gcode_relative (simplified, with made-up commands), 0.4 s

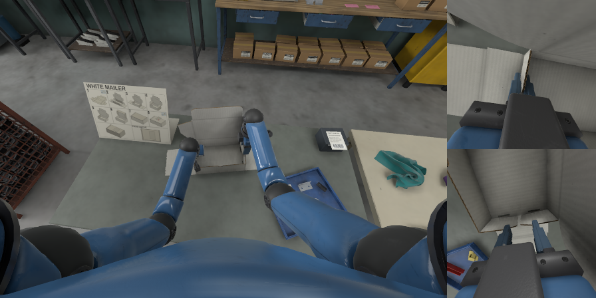R 579 -108 81, 1 4 -100, 99 11 2, 45. L 577 146 22, 38 3 -92, 9 -100 0, 7. Base. Head 0 58. Camera 96 1 841, 53 0 -85, 0 -100 0

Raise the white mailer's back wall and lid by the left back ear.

T1 G91 G1 X0.0 Y0.0 Z0.0 A0.0 B0.0 C0.0 S46.4
T2 G91 G1 X-12.9 Y3.5 Z59.8 A0.2 B0.4 C-0.1 S32.3
